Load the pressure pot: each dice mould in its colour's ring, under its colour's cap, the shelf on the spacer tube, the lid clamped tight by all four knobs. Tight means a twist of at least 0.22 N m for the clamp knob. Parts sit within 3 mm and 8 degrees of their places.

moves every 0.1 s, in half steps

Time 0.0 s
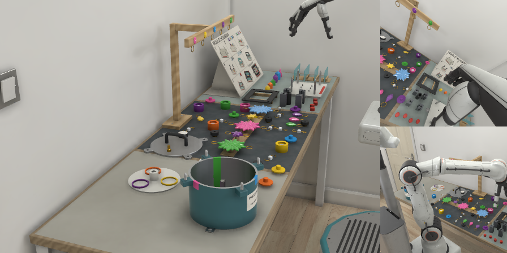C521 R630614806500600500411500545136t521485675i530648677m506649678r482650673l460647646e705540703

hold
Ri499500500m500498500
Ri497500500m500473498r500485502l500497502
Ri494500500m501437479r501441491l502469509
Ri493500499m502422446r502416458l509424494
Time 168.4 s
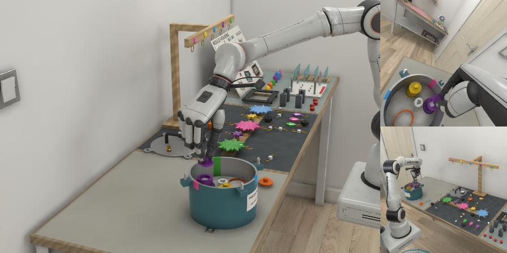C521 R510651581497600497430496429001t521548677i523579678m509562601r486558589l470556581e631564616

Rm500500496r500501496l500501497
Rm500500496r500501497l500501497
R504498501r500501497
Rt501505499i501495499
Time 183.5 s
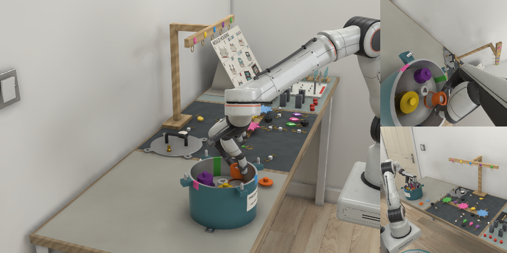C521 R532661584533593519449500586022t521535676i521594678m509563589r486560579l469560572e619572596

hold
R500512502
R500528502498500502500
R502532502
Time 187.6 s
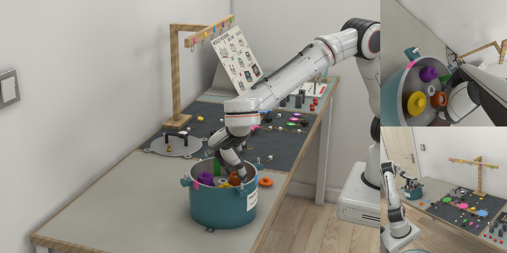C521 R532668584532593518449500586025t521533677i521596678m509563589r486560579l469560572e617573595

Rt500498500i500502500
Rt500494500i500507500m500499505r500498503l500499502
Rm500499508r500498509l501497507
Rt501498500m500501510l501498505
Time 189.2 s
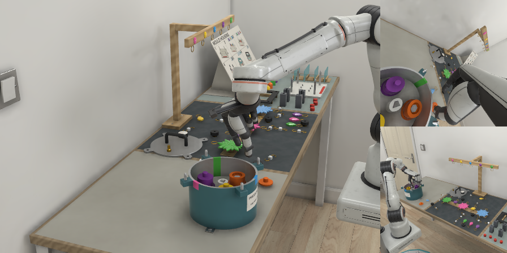C521 R540653601523597511470496595031t522530677i521603678m509561605r486558593l469556585e631565605

R582554578500534512500
R582572561500530508500
R569578542499522504500
R548576526500514502500
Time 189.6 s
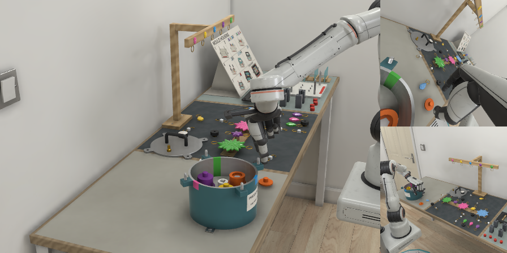C521 R556667614517598505492496600031t522530677i521603678m509561605r486558593l469556585e640562611

R526566513502508500500
R509548504
R502526500
R500508500
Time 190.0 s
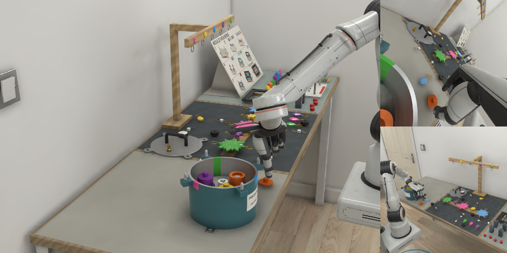C521 R559678615517598506495495600031t522530677i521603678m509561605r486558594l469556585e637563610

hold
hold
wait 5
R502518502498500500500t500501500i500497500
R502534502t500507500i500492500
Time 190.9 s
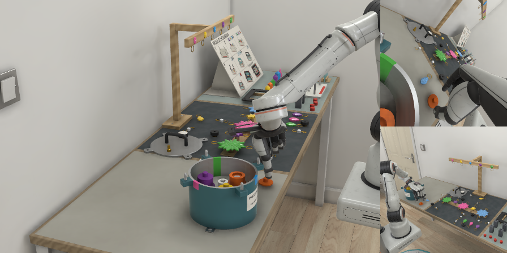C521 R559679615517598505495495600031t522530677i521603678m509561605r486558593l469556585e636563610

R502536502t500512500i500487500
R504528501t500511500i501487500
R502516500t500511500i501487500
Rt500510500i501493500
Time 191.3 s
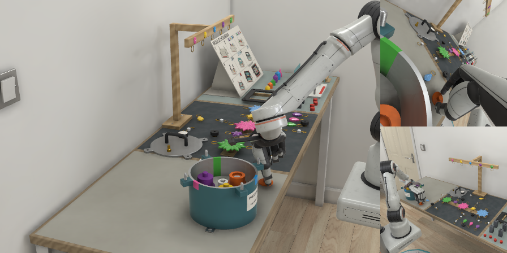C521 R559686615518598505495496600013t522541677i522590678m509561605r486558594l469556585e633564609

Rt499510500i500494500
R502498502t500500499i500496499l501500499
Rt500501498i501493498m500500496r500500497l501500497
Rt500503498i501492498m500499495r500500496l501500496
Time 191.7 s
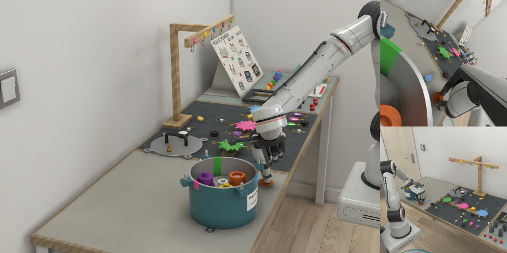C521 R559686615518598505495496600003t521548677i522583678m509561605r486558593l470556585e633564609

Ri501494499r500500496
R502500500m500500495r500500496l501501496
Rt501504499m500500495r500500496
Rr500501496l500501497
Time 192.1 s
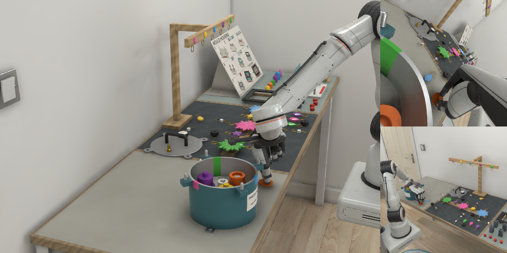C521 R559686615518598505495496600002t521548676i523580678m509561598r486557587l470557579e633564609

Rm500501497r500501497l500501497
hold
Rm500501498r499501498
hold
R502496500
R502474500
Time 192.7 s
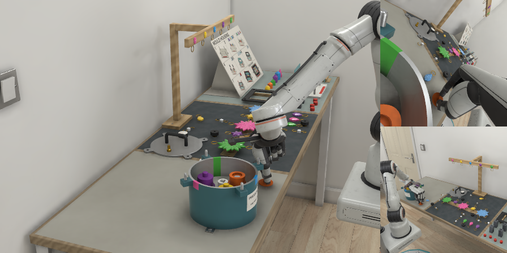C521 R559686615518598505495496600002t522548676i523580678m509562595r486559584l470558576e633564609

R500448500
R491426492500498502500
R481416482500496500500
R468412465500492498500
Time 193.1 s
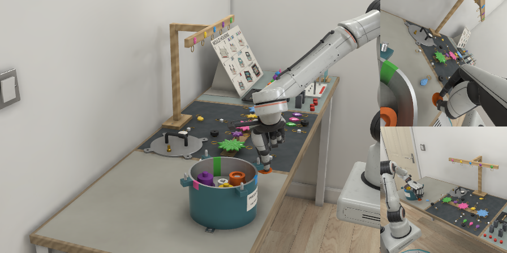C521 R557674614516599505494496600002t522548676i523580678m509562595r486559584l469558576e639562611

R456408453500490498500
R450412443502488500500
R443420438502486500500
R439434427500484500500
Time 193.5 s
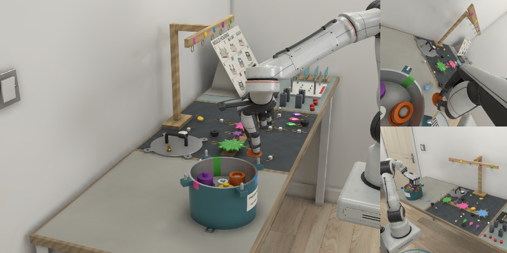C521 R546652601516598508485495599002t522548676i523580678m509562595r486559584l469558576e635563607

R440452425498484500500
R450476433498486500500
R463498448498490500500
R476518467498492502500
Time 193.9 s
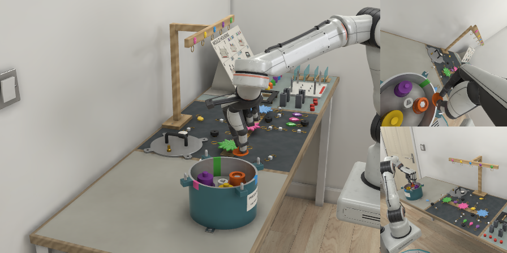C521 R535646587517598509475495597002t522548676i523580678m509562595r486559584l470558576e626568600

R489528484
R497522493
R500510498
hold
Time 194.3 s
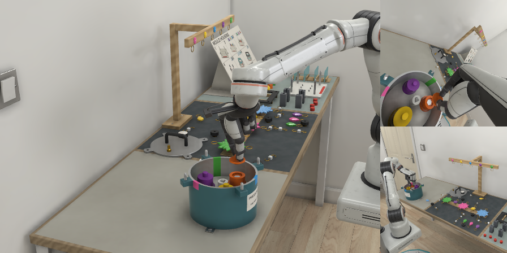C521 R533651584516598509474496596002t522548676i523580678m509562595r486559584l470558576e625568599

hold
hold
R501526504
R503550505
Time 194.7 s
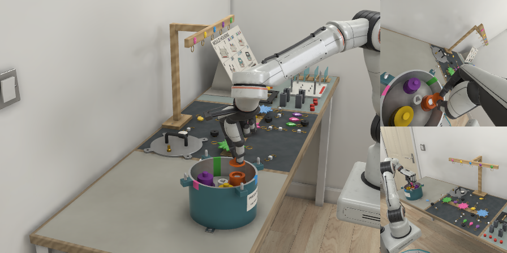C521 R533655585516598508474496596002t522548676i523580678m509562595r486559584l469558576e624569599

R504556503
R502544500
R502526502
hold
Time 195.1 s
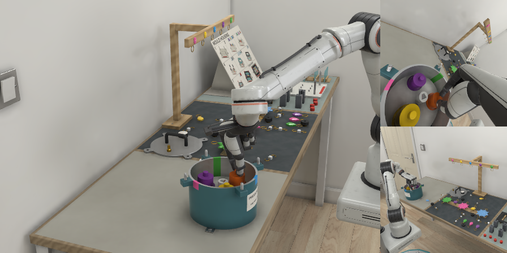C521 R533663585516598508474496596001t521548676i523580678m509562595r486559584l469558576e623570598

R502500502t501502500
hold
hold
R502500500
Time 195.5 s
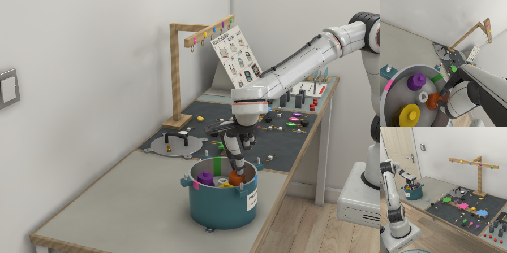C521 R533663585515598508474496596002t521548676i523580678m509562595r486559584l469558576e623570598

Ri500497499
Rt500501500i500499500
Rt500499500i500501500l500500501
Rt500498500i500501500l500500501
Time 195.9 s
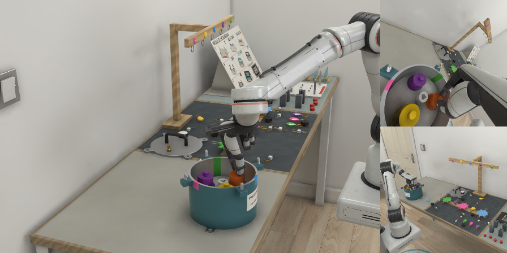C521 R533663585515598508474496596003t521548676i523581678m509562595r486559584l469558576e623570598

Rt500497500i500502500l501500500
Rt500497500i499503500l501500500
Rt500493500i499508499m500500502r500499502l501499501
Rt501487501i499514500m500498505r500498504l500499502
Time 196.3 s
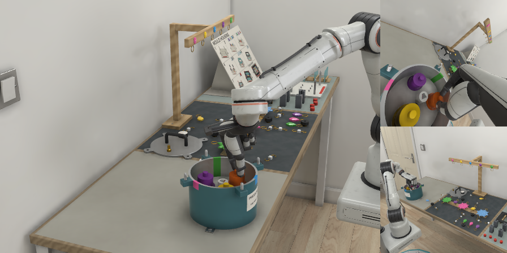C521 R533663585516598508474496596010t521543676i522585677m510562596r486558585l469557577e623570598

Rt501491501i499514500m499499508r501497505l500500504
Rt500497500m499500507r500498504l500500504
Ri500502500r500500503l500500502
Rt500502500i500499500m500501503r500500503l500500502
Rl501500502
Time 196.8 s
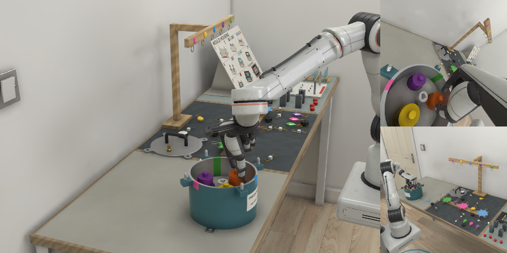C521 R533663585516598508474496596021t521537676i522597678m509562603r486556590l469557581e623570598

Rm500500502r500500503
R502494502r500501502l501499501
R502478502l500499501
R502460500r500501501l500499501
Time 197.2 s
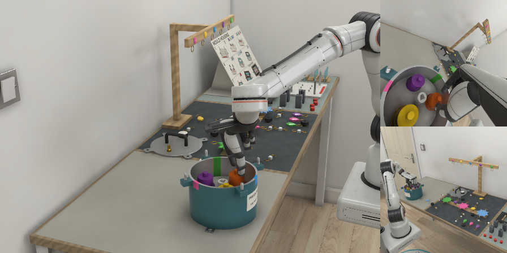C521 R533661585515598508474496596020t521538677i522596678m509562605r486556593l470557583e623569598

R502450500
R502454500l501499501
R502474502
hold
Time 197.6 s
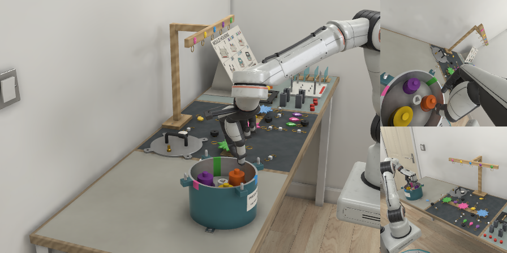C521 R533653585515598508474496596020t521538677i522596678m509562605r486557594l470556584e625568599

hold
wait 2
Rt500499500i499502501m500500501
R502498500t499488502i501512502m499501516
Rt499469503i501531503m498513545
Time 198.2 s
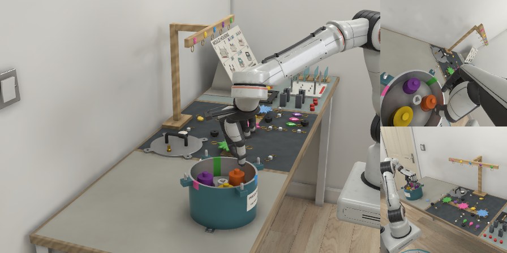C521 R533653585515598508474496596029t521531678i522604680m508561615r486557594l470555585e625568599

Rt500457500i506542500m497554566
Rt502464498i510538497m500584554
Rt501474496i509522496m502572527
Ri506509497m503539504
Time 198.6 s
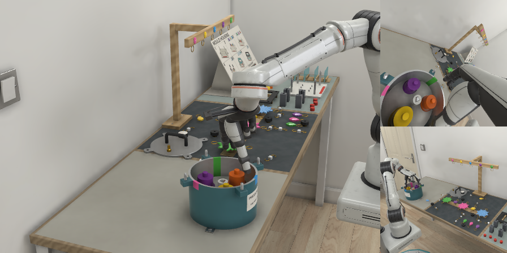C521 R533653585515598508474496596135t522488676i532647678m508643679r486557594l470555585e625568599

Rm502512499
hold
Ri501501500m500502500
hold
hold
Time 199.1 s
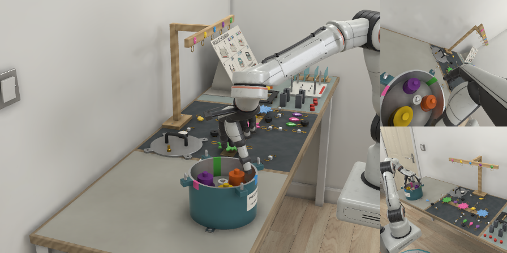C521 R533653585515598508474496596136t522484675i534649677m509649678r486557594l470555585e625568599

hold
R493494527498506500500t500512502i500491501m500494500
R479490555498512500500t500518502i500485501m500489500
R465490583498516498500t500517501i500486500m500488500
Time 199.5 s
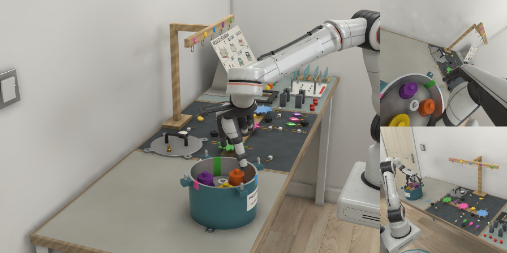C521 R531652590516598507478497597126t522494677i534640678m509644678r486557594l470555585e623569601

R458492600498520498500t500512500i500489500m500488500
R454498609498522498500t500511500i500488500m500488500
R455502611500522500500t500514500i500487500m500488500
R455506611502522500500t500514500i500488500m500488500
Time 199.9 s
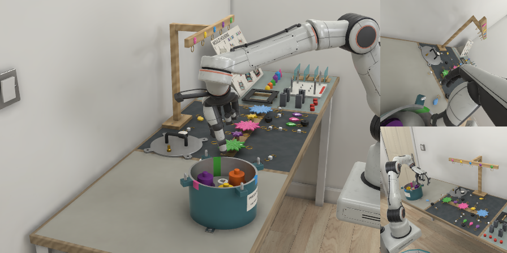C521 R521652612519598502494499600094t522511677i534623678m509628678r486557594l470555585e614572606

R453508613502522500500t500511500i500488500m500488500
R453512611502520502500t500509500i500488500m500488500
R456512609502518502500t500508500i500488500m500488500
R455512611504518503500t500508500i500488500m500488500
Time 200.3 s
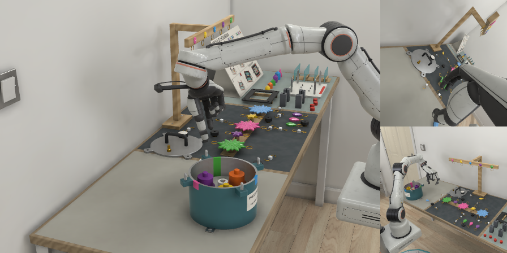C521 R510654636519598499509499600066t522524677i534608678m509613678r486557594l470555585e602579613

R453514613503518505500t500509500i500489500m500488500
R453514611503516507500t500509500i500495500m500488500
R456514608502516509500t500503500i500496500m500495500
R458516608504516511500t500503500m500496500
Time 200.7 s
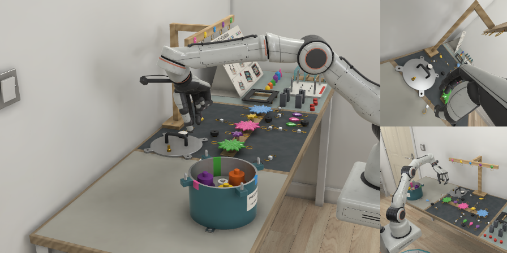C521 R501657658517598498521498598045t522533677i534599678m509600678r486557594l470555585e590591622

R458518608504514513500i500498500
R456520608505514515500t500508498i499496499m500495498r500501497l500501498
R459526604505514517500t500502500i500499500m500499500r499500500l500501500
R464534589505512515500i500501500l500500501
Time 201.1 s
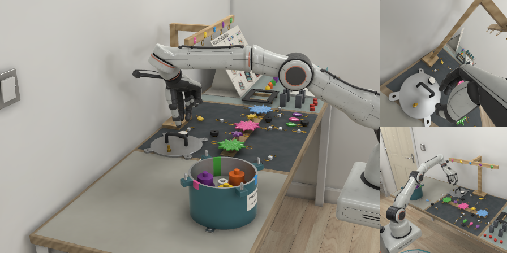C521 R489663684507600498534499594036t522538676i533595677m509596677r486557592l470556583e580608633

R473538566504508513500m500502501r500500502l500499501
R482540537504504511500
R491538515
R496524501
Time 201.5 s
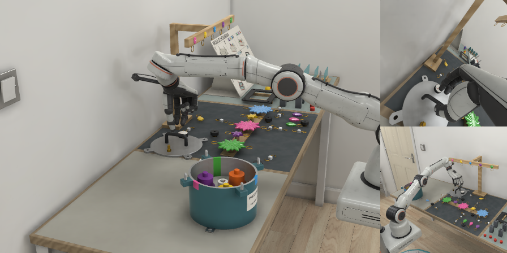C521 R485671694501600499538500593041t522536677i534597678m509598678r486557594l469555585e577615637

R498508498
R500498498
R502498498
hold
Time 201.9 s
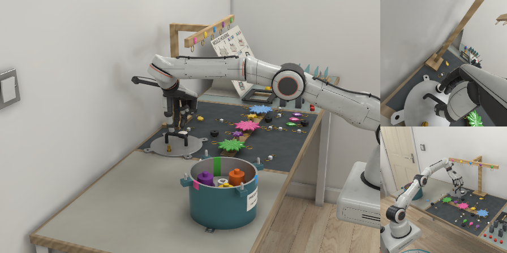C521 R485674694500600500538500593041t522536677i534598678m509598678r486557594l469555584e577615637

hold
hold
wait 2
R504498499
hold
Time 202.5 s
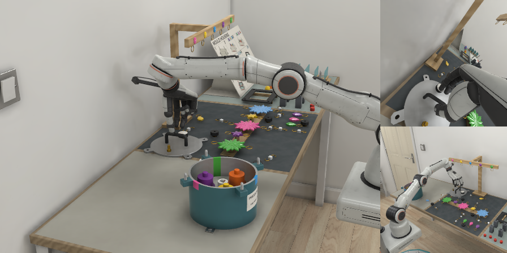C521 R485674693500600500538500593041t522536677i534598678m509598678r486557594l469555584e577614637

hold
hold
R502518500t500504500i500498500m500497500
R502534500t500506500i500496500m500495500
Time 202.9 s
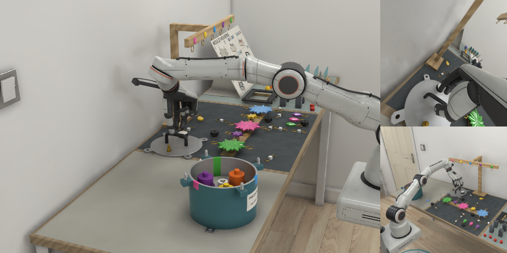C521 R485675693500600500538500593040t522536677i534597678m509597678r486557594l469555584e578614637

R504538499498502500500i500496500m500495500
R504526501t500505500i500496500m500495500
R504514501500500502500t500504500i500496500m500495500
R502504500t500504500i500496500m500495500
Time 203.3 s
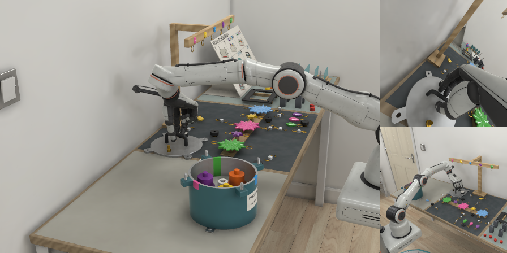C521 R485682693500600499538501592026t522544677i534591678m509590678r486557594l469555584e578614637

Rt499504500i500495500m500495500
Rt499505500i500495500m500495500
Rt500505500i500495500m500495500
Rt500505500i500495500m500495500
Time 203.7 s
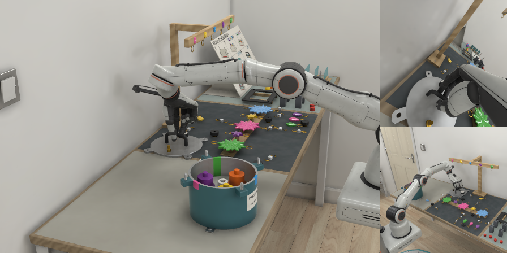C521 R485682693500600499538501592015t521549677i534586678m509584678r486557594l469555584e578614637

Rt500505500i500495500m500495500
Rt500505500i500495500m500495500
Rt500500499i500495500m500499500
Rt500502499i500499500m500498499
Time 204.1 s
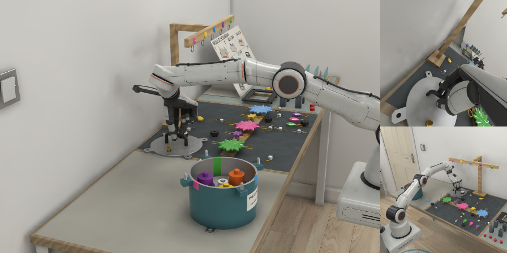C521 R485682693500600499538501592009t521551677i534581679m509581679r486557594l469555584e578614637

Rt501511496i499496498m500495497r500500498l501500499
Rt502519494i498493497m499491496r500500496l501501496
Rt502524492i498490496m499488495r500500496
Rr500500496l501501496
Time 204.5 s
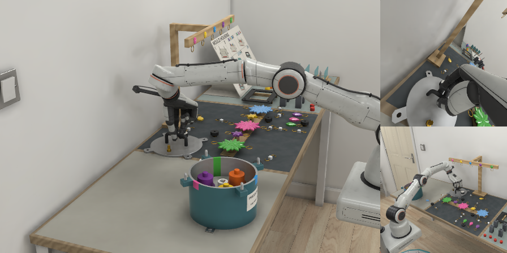C521 R485682693500600499538501592005t521554676i534580678m509580678r486557590l470556581e578614637

Rr500500496l501501496
Rr500500496
Rr500501496l500501497
Rr500501496l500501497
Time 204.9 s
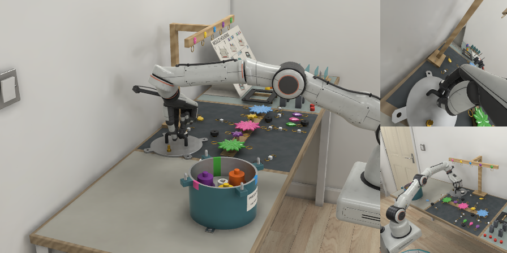C521 R485682693500600499538501592005t521554676i534580678m509580678r486557586l470557577e578614637

R504494501
R504494503m499489494r499501496l500501497
hold
hold
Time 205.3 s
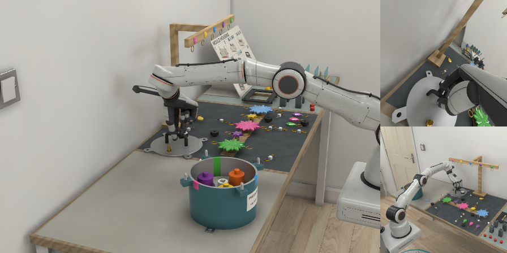C521 R485682693500600499538501592005t521554676i534580678m509580678r486558581l469559573e578614637

Rr500502498l500501498
hold
R504482501
R504462501r499502499
R505440495
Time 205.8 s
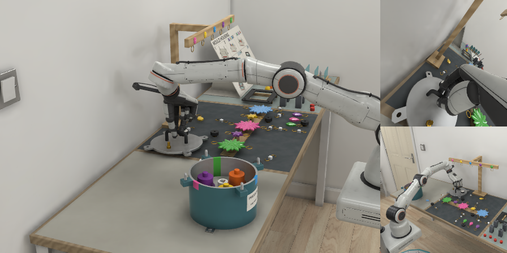C521 R485678694500600499538501592005t521554676i534580678m509580678r486561579l469560572e578614637

R507422483
R514420460500496500500
R521424435502490498500
R527432414502484498500
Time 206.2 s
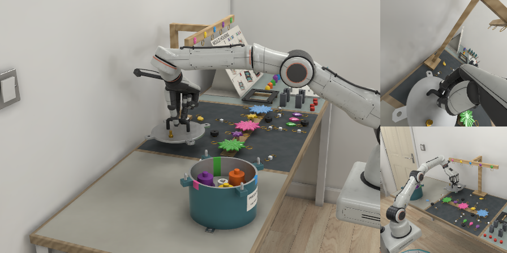C521 R487664685500600500535500594005t521554676i534581678m509580678r485561579l469560572e582603632

R529438404500480500500
R532442398500474500500
R535444395502468500500
R536444389502462500500
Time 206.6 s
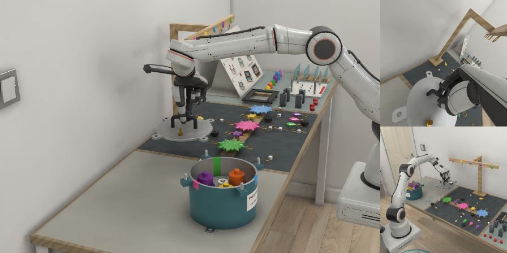C521 R493653663499600501515499599005t521554676i534581678m509580678r485561579l469560572e597583622

R536446389500458500500
R537448387498454500500
R537450387500452500500
R536452389500452500500
